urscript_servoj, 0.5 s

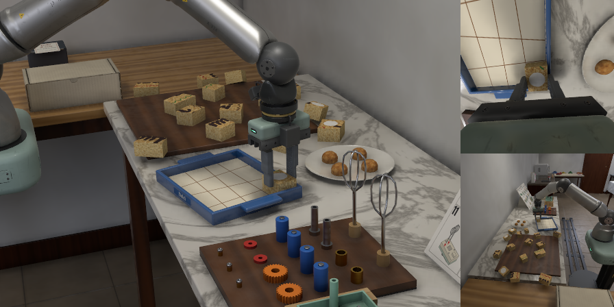R joints 14 55 -32 75 32 58 24, 570 -341 842, 0 1 -100, 97 25 0, 42. Torso joints 487. Base. Camera 112 -1574 1441, 26 89 -38, 95 -30 -5
servoj([0.2475, 0.9648, -0.5661, 1.3175, 0.5504, 1.0183, 0.4146])
rq_move(158)
set_torso([0.487])
set_base([0.000, 0.000, 0.0000])

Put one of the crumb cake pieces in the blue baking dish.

rq_move(123)
